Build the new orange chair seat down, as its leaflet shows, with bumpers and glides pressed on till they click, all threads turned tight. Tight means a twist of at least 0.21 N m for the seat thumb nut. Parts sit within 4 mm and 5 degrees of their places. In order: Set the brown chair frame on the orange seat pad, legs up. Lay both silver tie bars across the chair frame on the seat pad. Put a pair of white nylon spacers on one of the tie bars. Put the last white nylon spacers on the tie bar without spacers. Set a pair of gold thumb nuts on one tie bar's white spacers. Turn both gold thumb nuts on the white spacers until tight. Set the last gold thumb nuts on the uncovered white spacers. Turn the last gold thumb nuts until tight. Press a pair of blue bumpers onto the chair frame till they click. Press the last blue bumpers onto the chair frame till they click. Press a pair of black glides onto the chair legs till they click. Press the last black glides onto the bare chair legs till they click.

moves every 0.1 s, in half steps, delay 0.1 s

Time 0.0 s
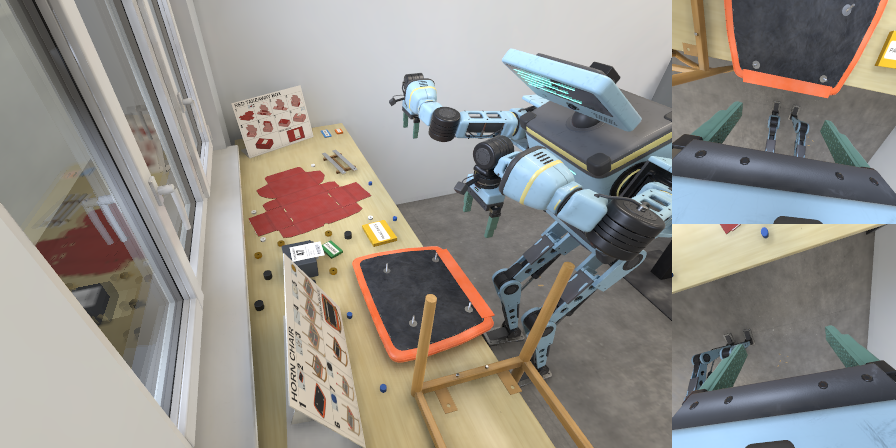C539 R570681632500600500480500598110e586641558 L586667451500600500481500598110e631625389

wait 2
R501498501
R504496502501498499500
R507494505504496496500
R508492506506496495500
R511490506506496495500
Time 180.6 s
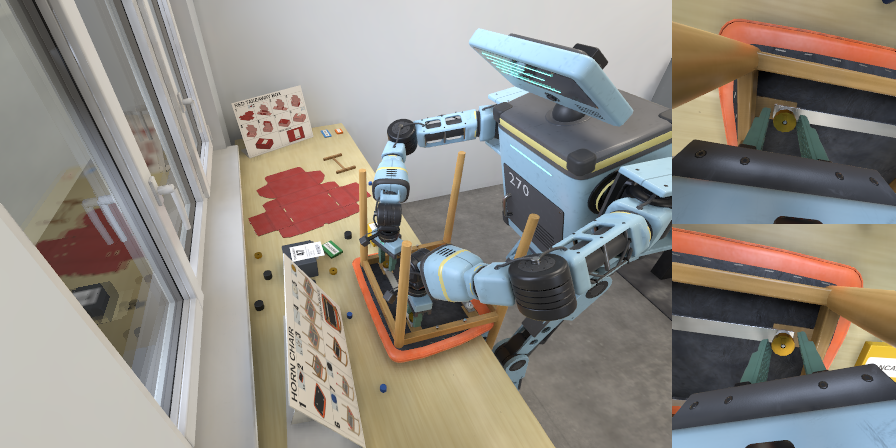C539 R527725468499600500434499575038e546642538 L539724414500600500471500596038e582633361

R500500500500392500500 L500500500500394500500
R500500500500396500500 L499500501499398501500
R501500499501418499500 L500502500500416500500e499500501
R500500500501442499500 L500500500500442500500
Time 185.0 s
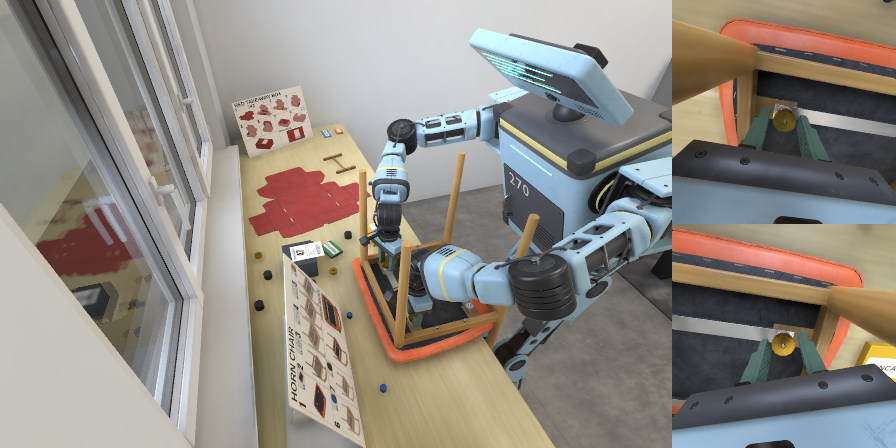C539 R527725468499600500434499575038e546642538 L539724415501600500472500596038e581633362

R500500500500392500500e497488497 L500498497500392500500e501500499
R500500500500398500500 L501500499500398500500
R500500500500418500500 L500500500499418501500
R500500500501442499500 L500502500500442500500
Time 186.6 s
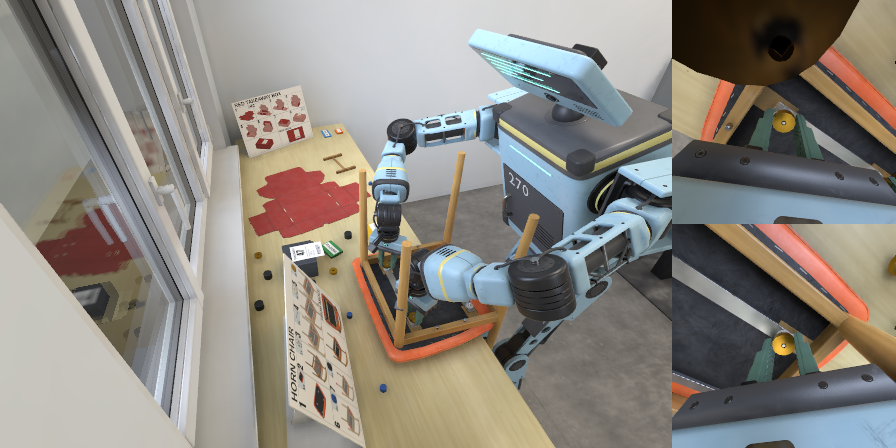C539 R527725468500600500417500555027e545641538 L539725415500600500448500585029e581633361

R499498501499610501500 L501498499501610499500
R499498501499610501500e503504503 L501498499501610499500e500496500
R499498501499610501500 L501498499501608499500
R499498501499610501504 L503498497501608499500e501496499
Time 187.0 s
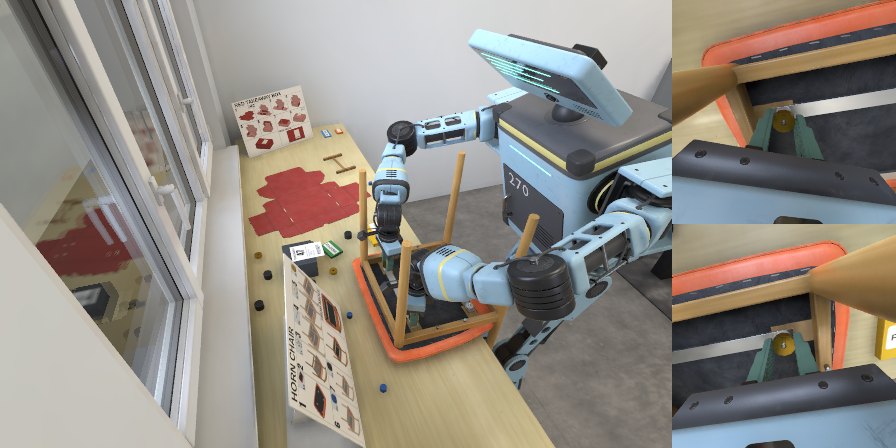C539 R527725468500600500484500599027e546643538 L539725415501600500528500596029e581633362

R499498501499610501500 L503498497503610500500
R499498501500610503500e502506506 L503498497501610499500e501496499
R499498501500608503500 L502498496500608500500
R499498501500602503500 L502498496500602500500
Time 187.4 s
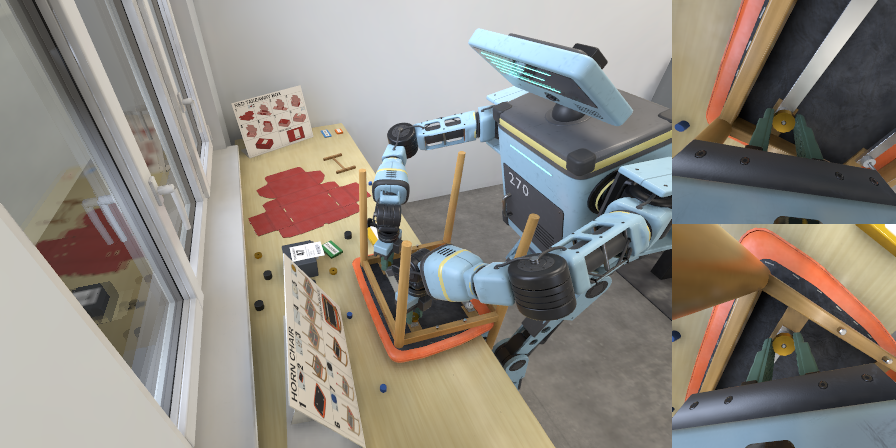C539 R527725468500600500562500579027e546645539 L539725415500600500589500545029e581633362

R500498503500584503500e502506506 L500498497500582500500e499496501
R500498503500560503500 L500498497500558500500
R500498503500530503500 L500498497499530499500
R500498503501510501500 L500498497499510499500
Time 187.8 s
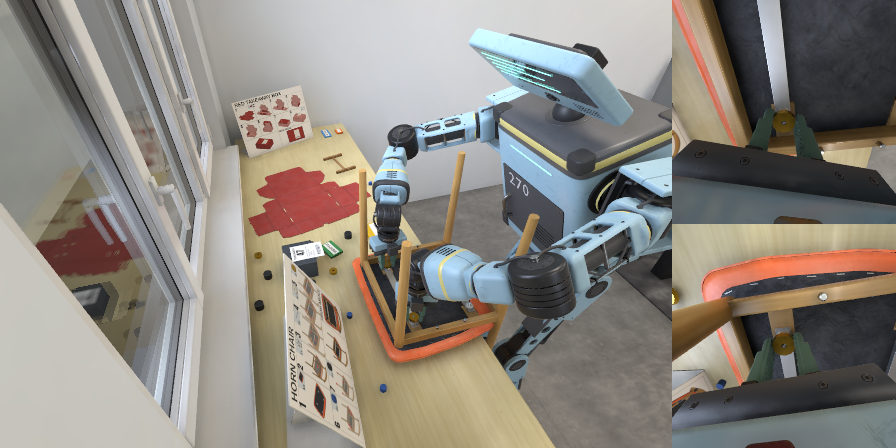C539 R527725468500600500596500527027e547647539 L539725415500600500599500484029e581632362

hold
hold
R500498503500484500511 L500498497500484500510
R500498503500464500500 L500498497500464500509
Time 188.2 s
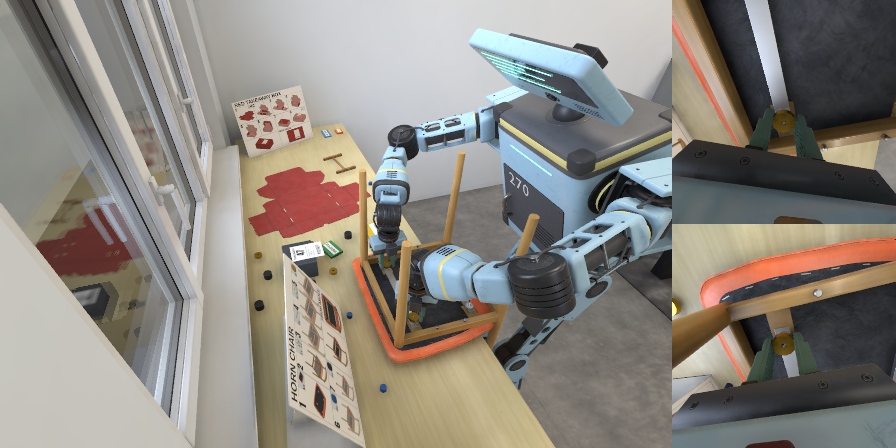C539 R527725468500600500597500523027e547647540 L539725415500600500598500479029e581633362

R500498500501438501500e496488498 L500498497499438499500
R501502499501418501500 L501502499499418499500e497498503
R500500500500404500500 L500500500499402499500
R500500500501394499500 L499498501499394501500
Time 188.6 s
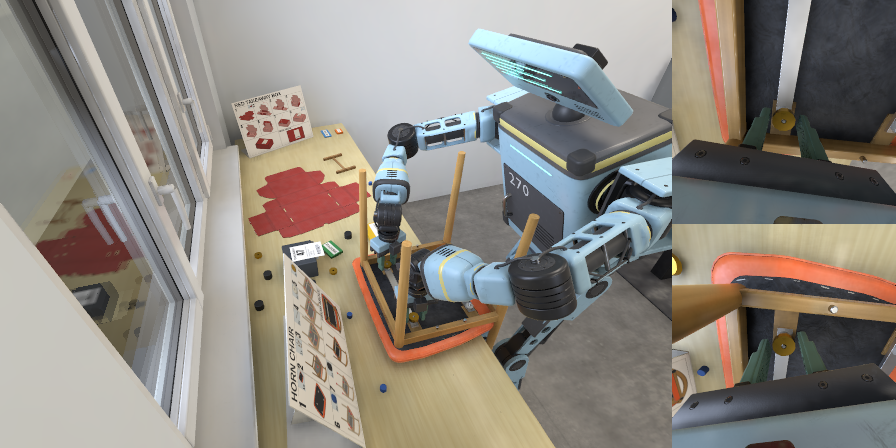C539 R527725468499600500579501561038e547646539 L540725414501600500598499522038e581633362

R500500500501390499500e498486494 L500500500499392501500e500500500
R500498500500390500500 L500500500500390500500
R499498501500392500500 L500498500500390500500e500500500
R500502500501390499500 L500502500499390499500
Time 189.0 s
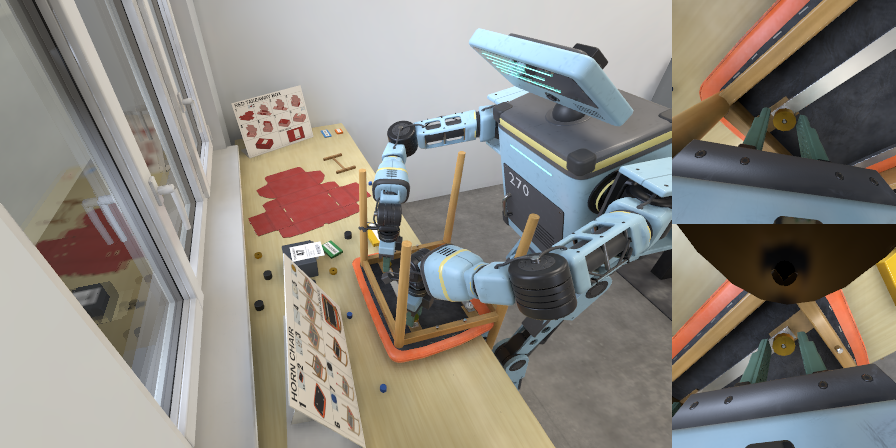C539 R527725468499600500510500599038e546643539 L539724414500600500551500586038e582633362

R499500499501390499500e498488494 L499498501500392500500e499500501
R500500500501390499500 L500500500500392500500
R500498500500392500500 L500500500499390501500e500500500
R500500500500392500500 L501500499499390499500
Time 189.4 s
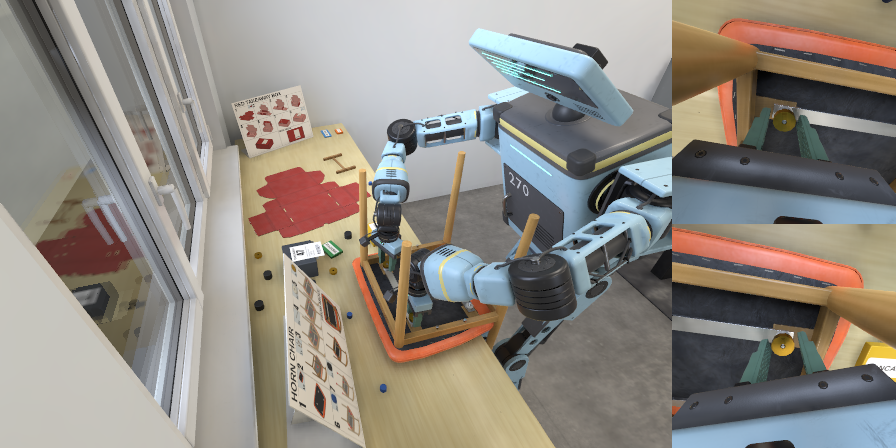C539 R527725468499600500434499575038e546642538 L539724415500600500472500596038e582633361

R500500500500392500500e499488496 L500498500500392500500e500500500
R500500500501396499500 L500500500499398501500
R500498500501416499500 L500500500499418501500
R501500501500442500500 L500500500500442500500
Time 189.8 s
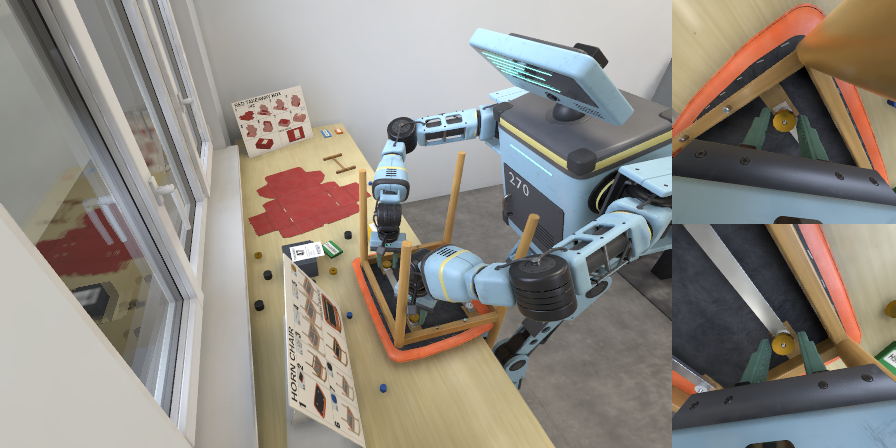C539 R527725468499600500400499504038e545640537 L539724414500600500411500546038e582633361

R500500500500470500500 L500500500500468500500
L500500500
hold
hold
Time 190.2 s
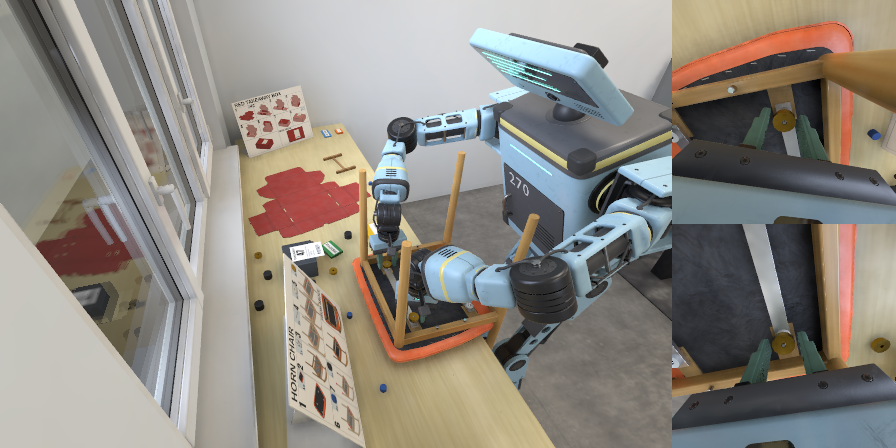C539 R527725468500600500403500477038e545640537 L539725415500600500402500520038e582634361

R500500500500516500483 L500500500500516500483e497492503
R500500500500534500500 L500500500500534500500
R500500500500560500500e500498500 L500500500500560500500
R500500500499582501500 L500500500501582499500
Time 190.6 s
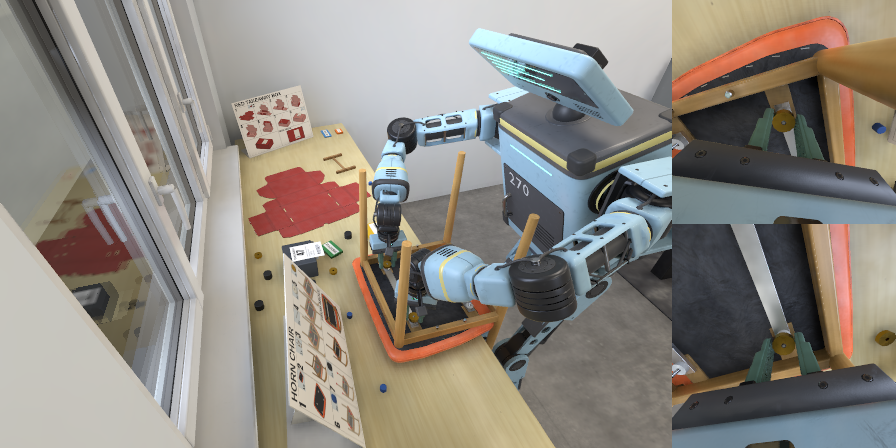C539 R527725468500600500401500485030e545640537 L539725414500600500404500528030e582634361

R500500500500596503500 L501500499501598499500
R499500501500604500492e500506503 L501500499500606500500e499496501
R499500501500608500500 L501498499500608500500
R499498501500610500500 L501498499500610500500
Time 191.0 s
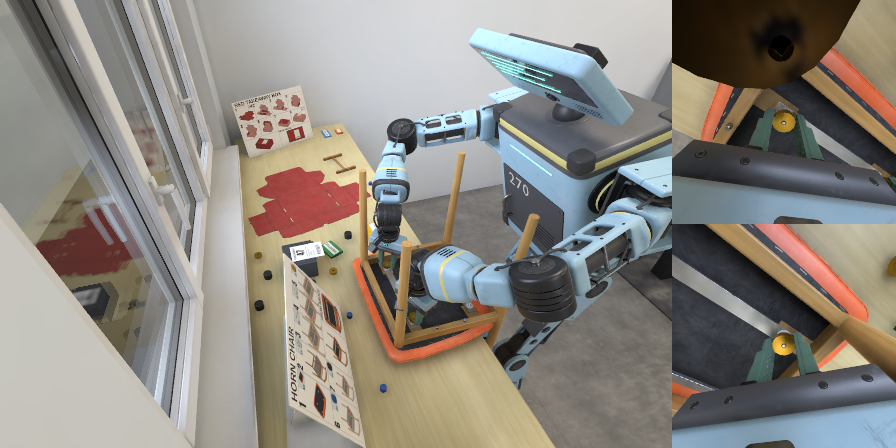C539 R527725468500600500416500555028e546641538 L539725415500600500448500585029e582634361

R499498501500610503500e503506503 L501498499501610499500e500496500
R499498501500610503500 L501498499501610499500
R499498501500610500500e501506501 L501498499501610499500e500494500
R499498501500610500500 L501498499503610500500
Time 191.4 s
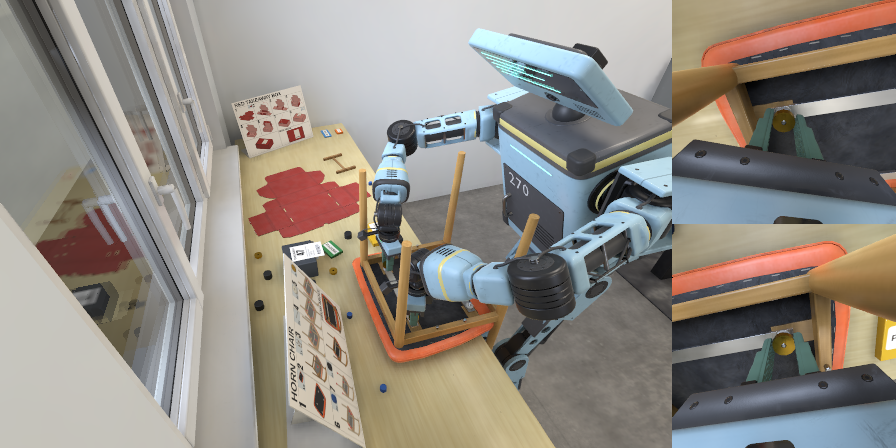C539 R527725468499600500484500599027e546643539 L539725415501600500528500596029e581633362

R499498501499610501500 L503498497503608500500e500496497
R499498501500610503500e501506504 L503498497501608499500
R499498501501608501500 L502498496500608500500
R499498501500602500500 L502498496500602500500
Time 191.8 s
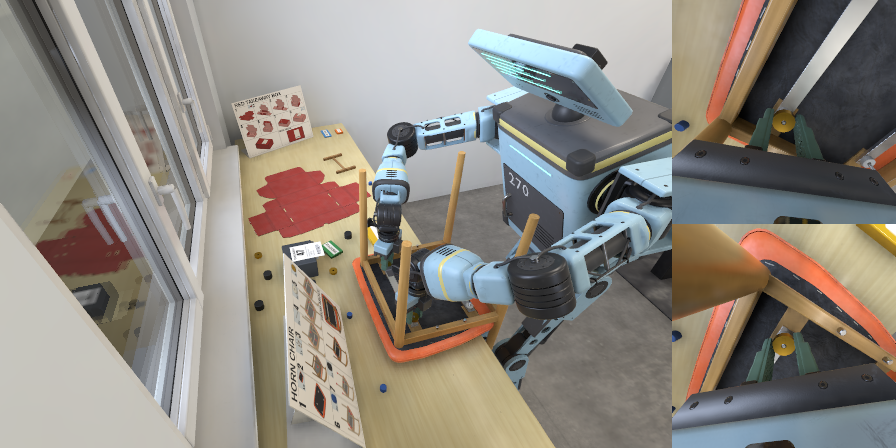C539 R527725468499600500562500579027e546645539 L539725415500600500589500545029e581632362

R499498501499584501500e503506503 L500498497500582500500e500496503
R499498501500560500500 L500498497500558500500
R499498501500532500504 L500498497499532499500
hold
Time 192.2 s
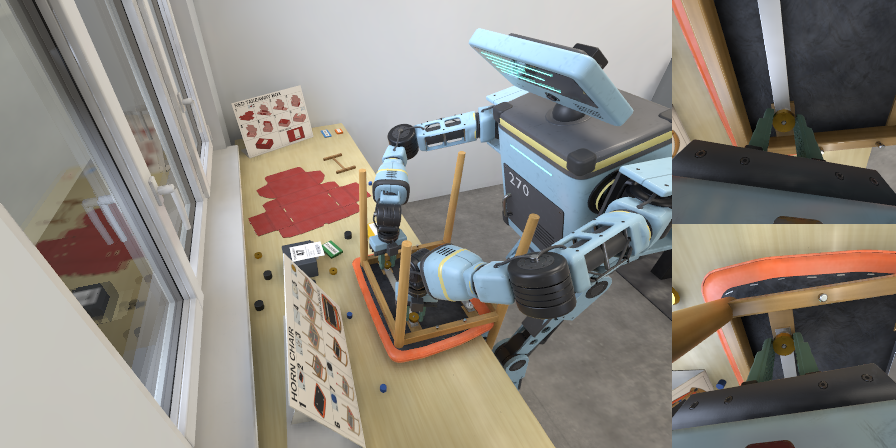C539 R527725468500600500596500528027e547647539 L539725415500600501599500485029e581632362

hold
hold
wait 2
R499498501500484500511 L500498497500484500510
R499498501500464500500 L500498497499464499509
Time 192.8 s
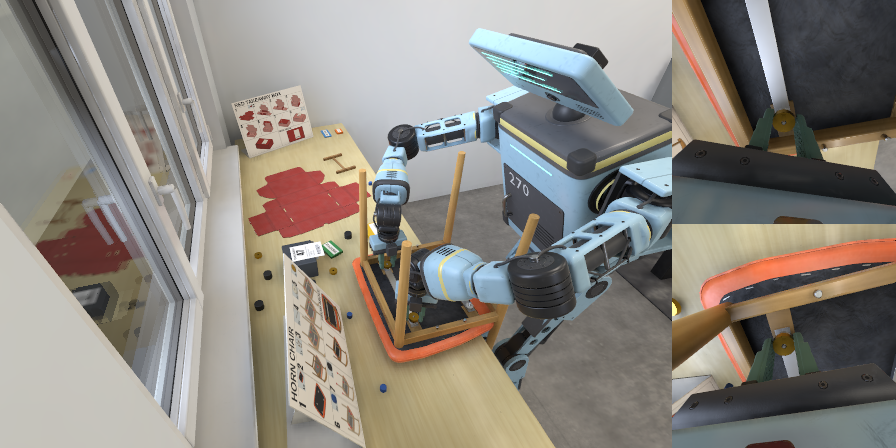C539 R527725468500600500597500523027e547647540 L539725415500600500598500479029e581632362

R500498500500438500500 L500498497499440499500
R503502500500418500500e496488496 L500502500499418499500e499498501
R501500499500402500500 L500500500499402501500
R500498500501394499500 L500498500499394501500
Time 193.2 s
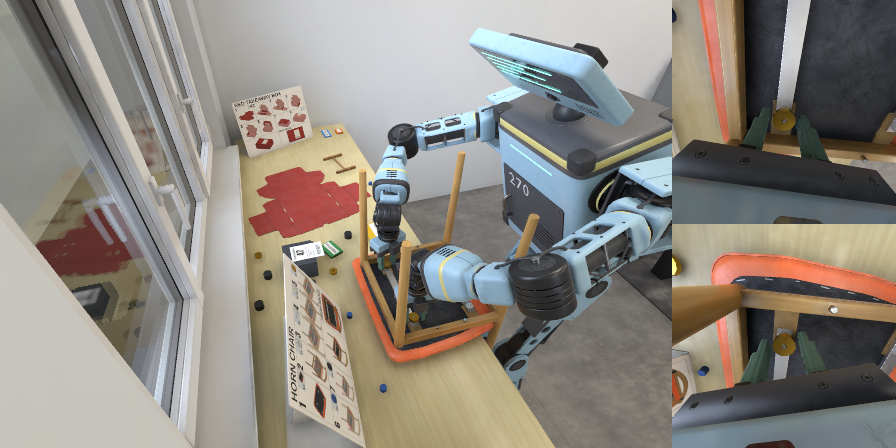C539 R527725468499600500579501561038e547646540 L539725414501600500598499522038e581633362

R500500500501392499500e496488496 L500500500500392500500e500502500
R500500500500390500500 L500500500500390500500
R500500500500390500500 L500500500499390499500e499498501
R500500500501390499500 L500500500499390499500
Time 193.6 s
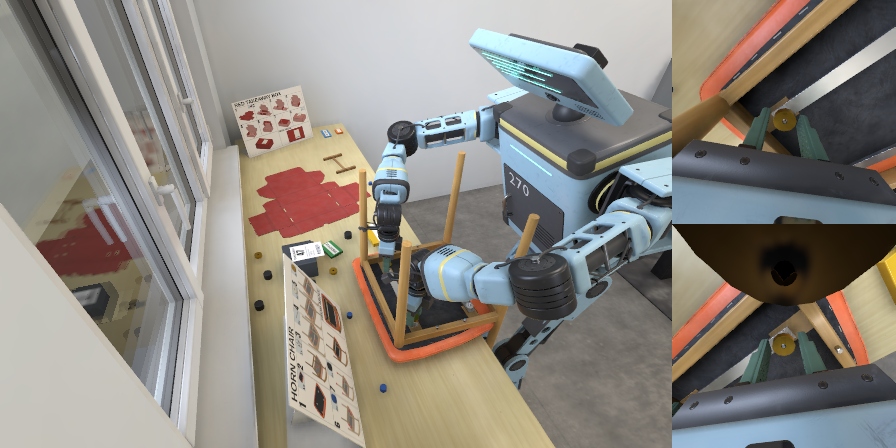C539 R527725468499600500510500599038e546643539 L539724414500600500551500586038e582633361

R500498500501390499500e498488494 L499498501499390501500
R500498500500392500500 L500500500499390501500
R500500500500392500500 L500500500500390500500e500500500
R500502500501390499500 L500500500500392500500
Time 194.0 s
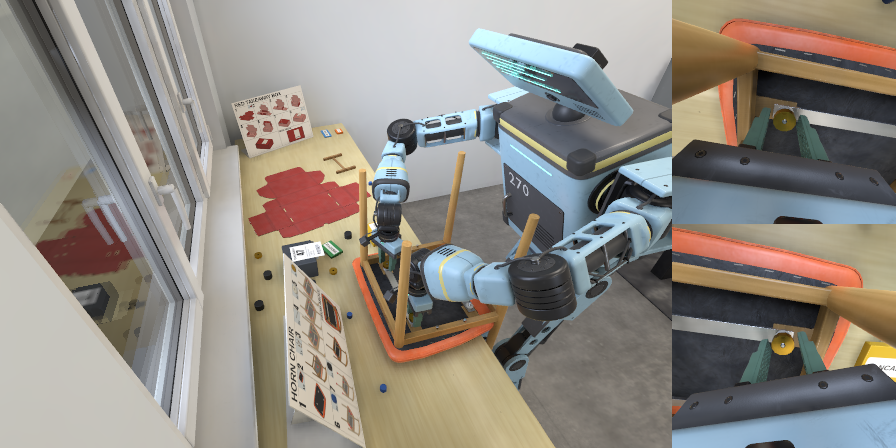C539 R527725468499600500434500575038e546641538 L539724414500600500472500596038e582633361

R499500499501392499500e498488494 L500498500500394500500
R500500500500398500500 L500500500500398500500
R500498500500418500500 L500500500499416499500e499500501
R501500501500442500500 L500500500499442499500
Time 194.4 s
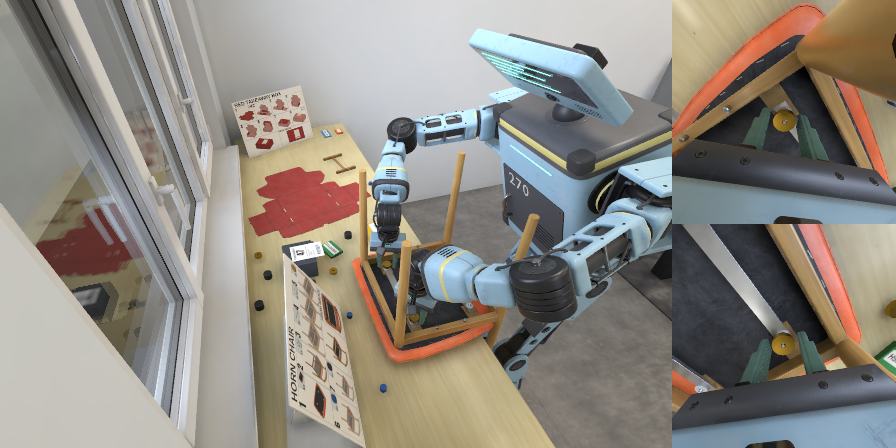C539 R527725468499600500400499504038e545640538 L539724415500600501411500546038e582634361

R500500500500468500500 L500500500499470501500
hold
L500500500500498500500
hold
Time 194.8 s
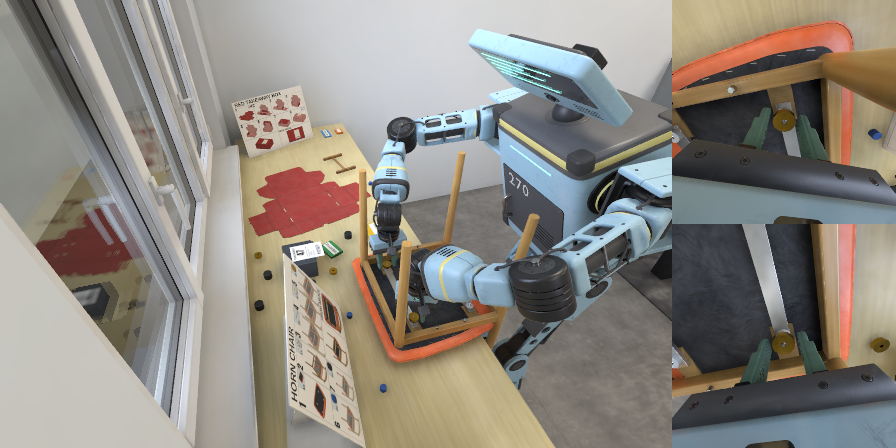C539 R527725468499600500403499477038e545640538 L539725415500600500402500520038e582634361

R500500500500502500483 L500500500500504500483
R500500500500516500500 L500500500500516500500
R500500500500534500500e500496497 L500500500500532500500
R500500500500558500500 L500500500500558500500
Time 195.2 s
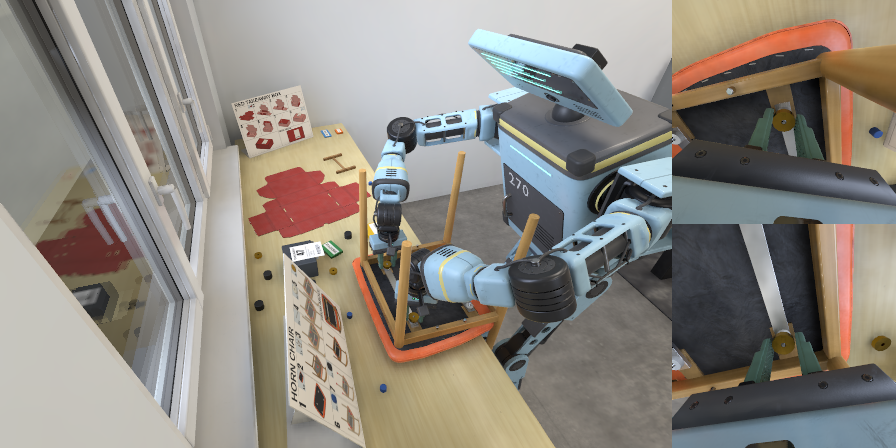C539 R527725468499600500402499482028e545640538 L539725415501600500403501525029e582634361

R500500500500582500500 L501500499501582499500e500496500
R500500500500598500493 L501500499501598499500
R500500500500606500500e501506501 L501500499500606500500e500496500
R499500501499608501504 L501500499501610501500
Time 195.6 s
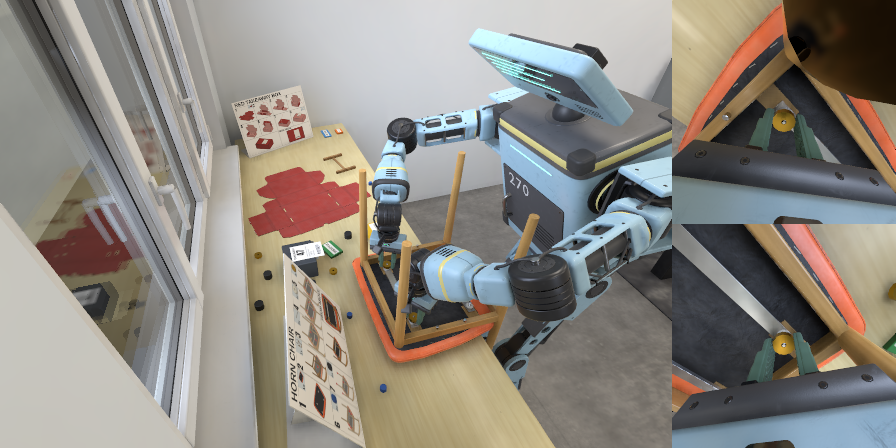C539 R527725468500600500407500538027e545641538 L539725415501600500432500573029e582634361

R499500501499610501500 L501500499503610500500e500496500
R499500501500610503500 L501500499501610499500
R499500501501610501500e501506501 L501500499500610500500
R499500501500610500500 L501500499501610499500
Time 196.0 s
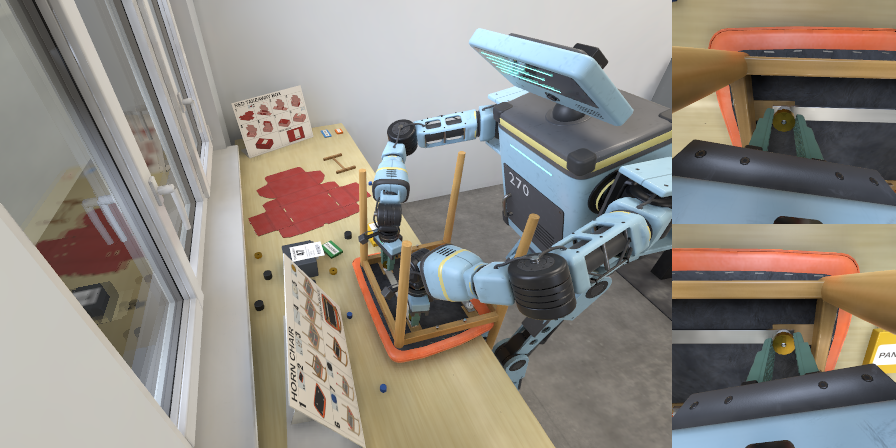C539 R527725468500600500464500593027e546643538 L539725415500600500508500600029e581633362

R499500501499610501500 L501500499501610499500e500496500
R497500503500610503500 L501500499501608499500
R497500503501610501500e501506504 L501500499501608499500
R497500503500608500500 L500498497501608499500e500496497
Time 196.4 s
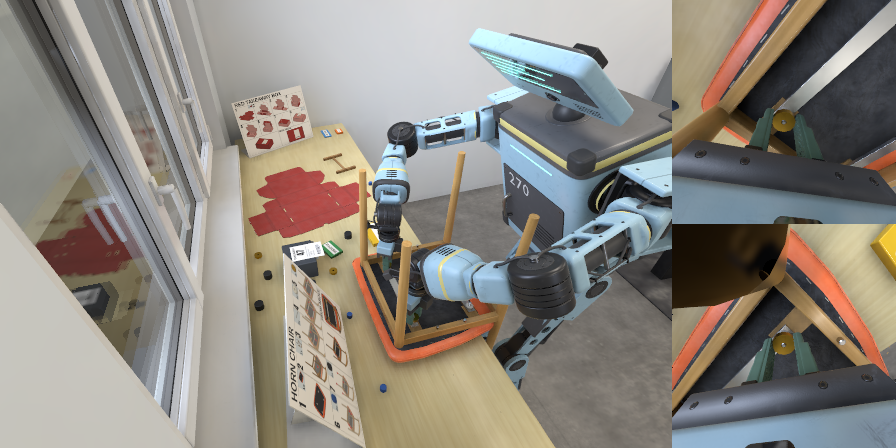C539 R527725468500600500545500590027e546645539 L539725415500600500578500562029e581633362

R497500503499602501500 L500498497501602499500
R498500504500582503500 L500498497500582500500
R498500504501560501500e503502503 L500498497500558500500e500496500
R498500504501532501500 L500498497500532500500
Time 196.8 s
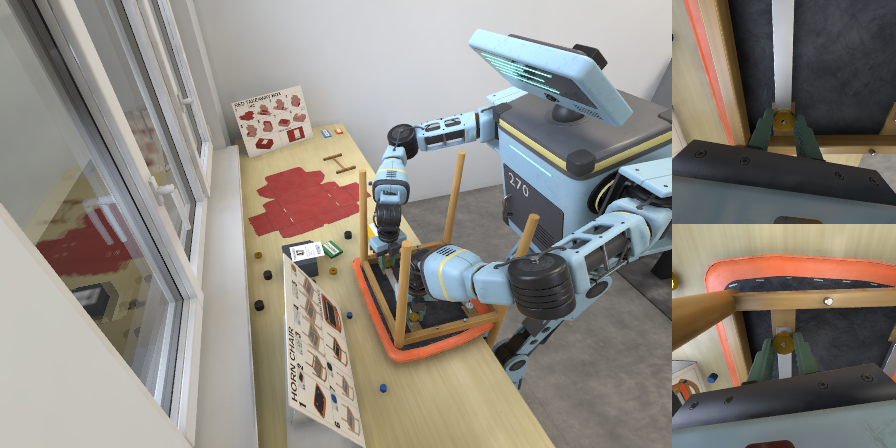C539 R527725468500600500593500537027e547647540 L539725415500600500600500494029e581633362

hold
hold
R498500504501484501511 L500498497500484500510
R498500504501466501500 L500498497500464500509
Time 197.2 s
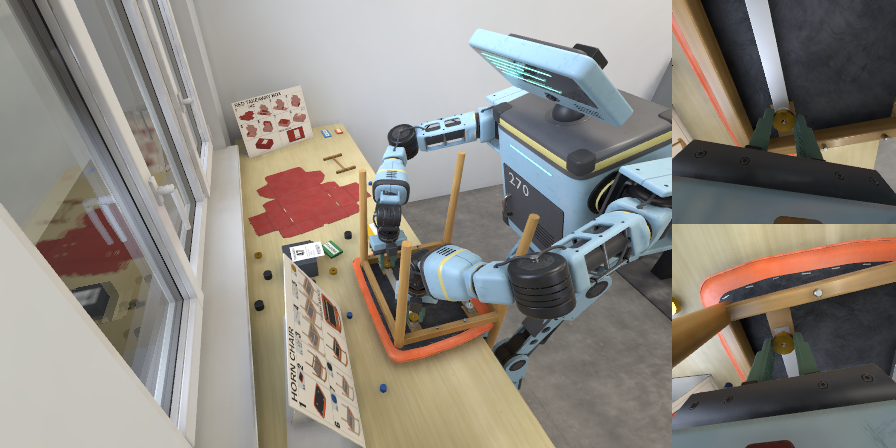C539 R527725468500600500597500523027e547647539 L539725415500600500598500479029e581632362

R500498503500440500500 L501500499500438500500
R501498499500418500500e497488497 L500500500499418499500e498498504
R501500499500402500500 L499500501499404499500
R499500499500394500500 L499498501499394501500
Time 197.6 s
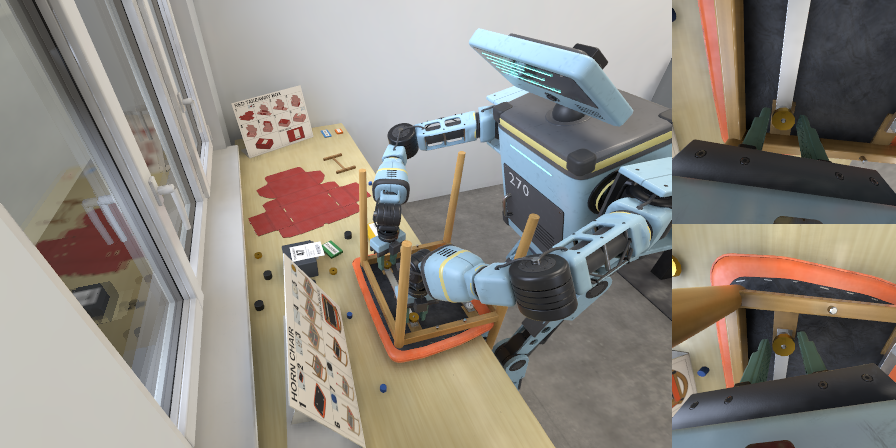C539 R527725469500600500579500561038e547646540 L540725414501600500598499522038e581633362

R500502500501392499500e496488496 L503502500500390500500e500500500
R500498500501390499500 L500500500500390500500
R500498500500390500500 L500500500500390500500
R500502500500390500500e497490497 L500500500499390499500e500502500
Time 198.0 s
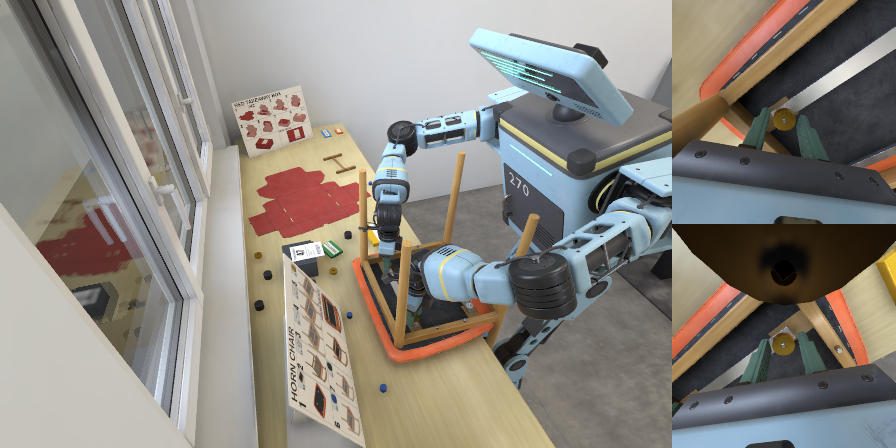C539 R527725468500600500510500599038e546643539 L539724415500600500551499586038e581633362

R500500500500390500500 L499498501497392500500
R500498500501390499500 L499498501499392501500e499498501
R500500500501392499500 L501502499500390500500
R499500499500392500500e498490494 L499500499500390500500e501500499
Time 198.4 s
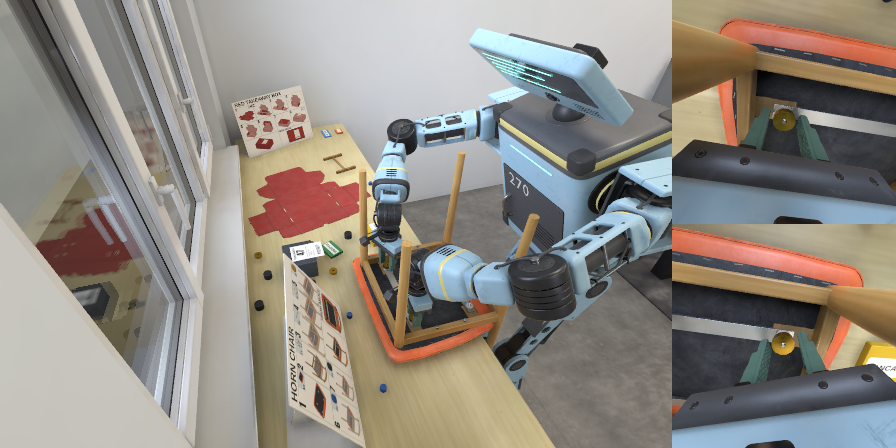C539 R527725468500600500434500575038e546641538 L539725415500600500472500596038e581633362

R500500500500392500500 L500500500500392500500
R500498500500396500500 L500498500499398501500
R501500501501418499500e499494496 L501502499499418499500e500500500
R500500500500442500500 L500500500500442500500
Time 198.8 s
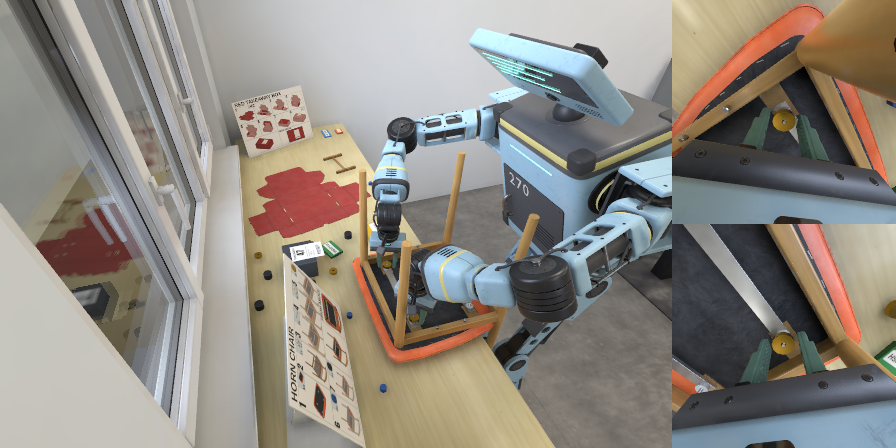C539 R527725468499600500400499504038e545640538 L539725414500600500411500546038e582634361

R499500499500468500500 L499498501500468500500
L500500500
hold
hold
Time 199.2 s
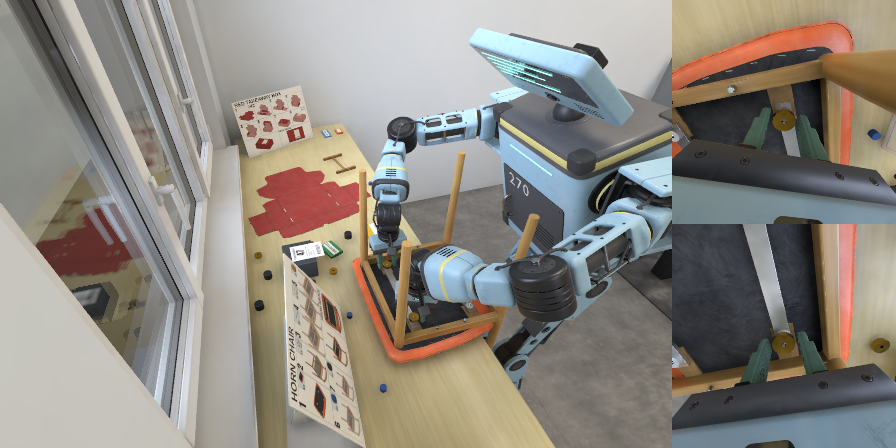C539 R527725468500600500403500476038e545639537 L539724415501600500402501520038e582634361

R500500500500516500483 L500500500500516500483
R500500500500536500500 L500500500500536500500
R501500501500560500500e499500501 L500500500500560500500
R499500501501582501500 L500500500500582500500e499496501
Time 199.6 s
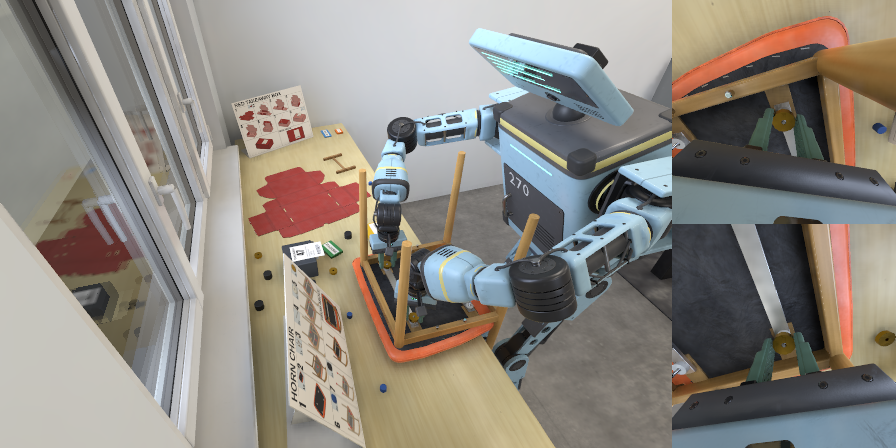C539 R527725468500600500401500489028e545640537 L539724414501600500405501532029e582634361

R499500501501598501500 L500500500500598500500
R499500501499606501493 L501500499501606499500e500496500
R499500501499608501500 L503500500503608500490
R499500501500608503500e503506503 L501500499501608501500e500496500
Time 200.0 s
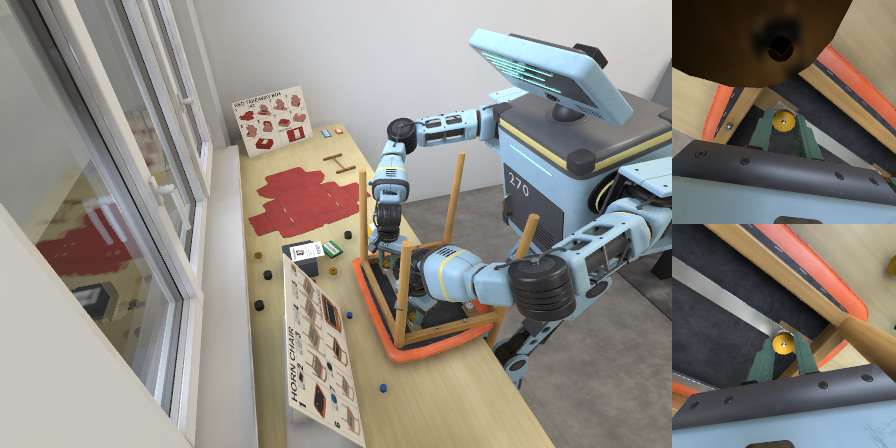C539 R527725468500600500417500556027e545641538 L539725415501600500448500586029e581633362

R499500501500610503504 L501500499500610500500
R499500501500610503500e503506503 L501500499501610499500
R499500501500610500500 L501500499501610499500
R499500501500610500500 L503500497501610499500e499496499
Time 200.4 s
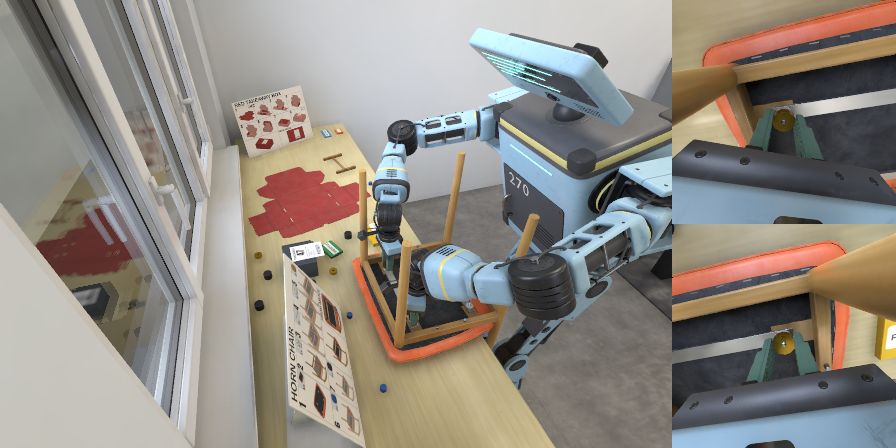C539 R527725468500600500484500599027e546643538 L539725415500600500528500596029e581633362

R499500501499610501500e501508504 L503500497501610499500
R497500503500610503500 L503500497501608499500
R497500503500608503500 L502500496501608499500
R497500503500604503500e501508504 L502500496501602499500e500498500
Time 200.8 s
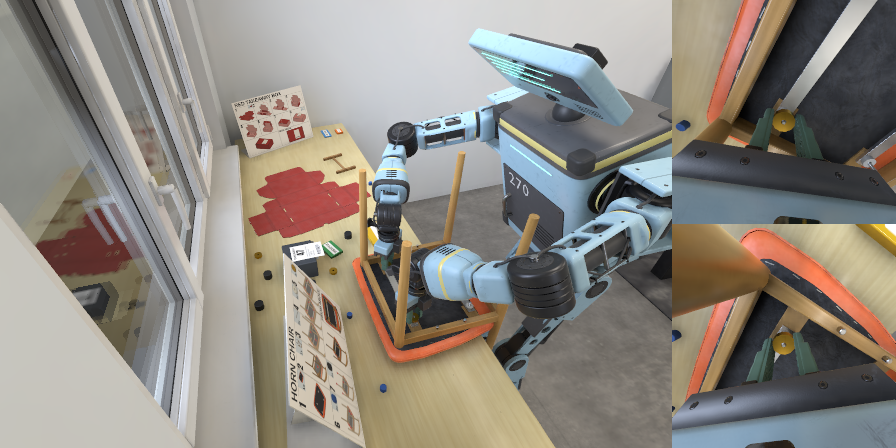C539 R527725468500600500562500579027e546645539 L539725415500600500589500545029e581633362

R498500504500584503500 L502500496501582499500
R498500504500558503500 L500500497499558499500
R498500504501530501500 L500500497499530499500
R500500503501510501500
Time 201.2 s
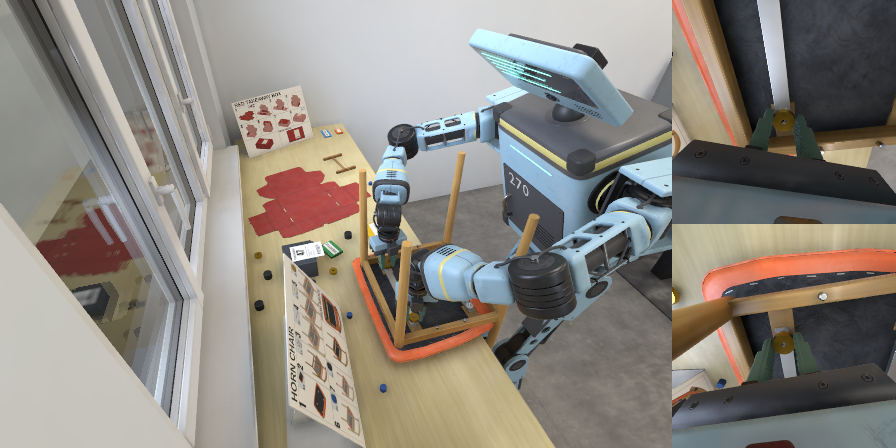C539 R527725468500600500596500528027e547647540 L539725415500600500599500484029e581632362

hold
hold
R500500503501484501511 L500500497499484499510
R500500503501464501500 L500500497499466499509
